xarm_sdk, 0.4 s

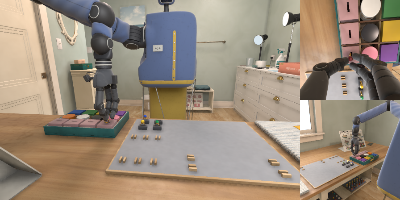R 674 -201 845, 3 0 -100, -99 12 -3, 4, tips 0 -14 176, 15 15 178, -15 9 177. Base. Camera 1246 64 1059, -95 -16 -26, -15 99 -2
arm.set_servo_cartesian([673.9, -200.7, 845.2, -178.2, -0.1, -97.0])
arm.set_gripper_position(20)
arm.move_thumb(0.0, -14.0, 176.4)
arm.move_index(15.2, 15.3, 178.3)
arm.move_middle(-15.2, 8.7, 177.4)
base.move(0.0, 0.0, 0.0)

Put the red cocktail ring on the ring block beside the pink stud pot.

arm.set_servo_cartesian([666.6, -201.3, 844.5, -178.3, -0.1, -97.0])
arm.set_gripper_position(0)
arm.move_thumb(0.0, -11.4, 175.6)
arm.move_index(15.2, 9.6, 176.4)
arm.move_middle(-15.2, 9.2, 177.3)
